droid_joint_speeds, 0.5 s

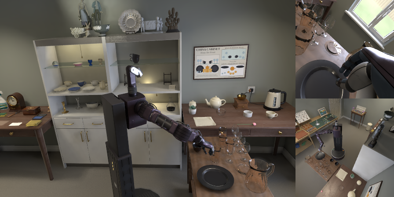R joints 58 81 -94 116 19 -54 98, 430 -376 893, 10 0 -99, 87 -49 9, 12, tips 13 27 104, 18 52 105, 3 52 105, -11 52 102, -23 54 92. Torso joints 727. Base. Camera -504 -1275 1790, 44 83 -35, 87 -49 -6

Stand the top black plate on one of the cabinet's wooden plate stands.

[-0.43, -0.41, -0.04, -0.63, -0.38, 0.20, 0.47, 0.85, 0.000, 0.000, 0.000, 0.000, 0.000, 0.000, 0.000, 0.000, 0.000, 0.000, 0.000, 0.000, 0.000, 0.000, 0.000, -0.001, 0.000, 0.000, 0.000]
